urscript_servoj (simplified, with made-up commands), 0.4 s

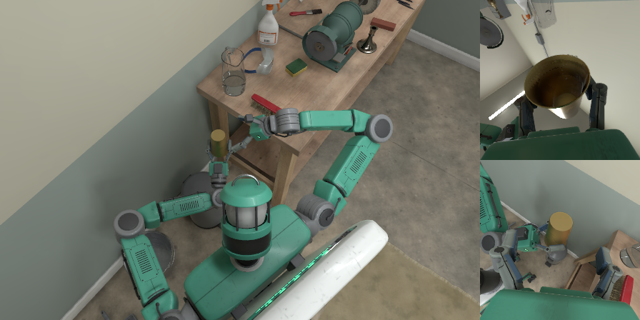R joints 142 76 75 135 102 55 27, 408 -250 1147, 63 53 -57, 65 -76 0, 116. L joints 88 -3 75 104 -33 76 -68, 467 -213 1053, 71 -60 37, 64 77 0, 66. Torso joints 226. Base. Camera -137 146 2176, 38 -29 -88, -63 -78 -2
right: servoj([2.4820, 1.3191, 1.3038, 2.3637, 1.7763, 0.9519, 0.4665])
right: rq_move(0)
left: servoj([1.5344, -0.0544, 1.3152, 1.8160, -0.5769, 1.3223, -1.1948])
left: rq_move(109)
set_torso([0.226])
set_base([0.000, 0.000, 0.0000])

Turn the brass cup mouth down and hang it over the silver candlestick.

left: rq_move(129)
set_base([0.000, 0.000, 0.0001])
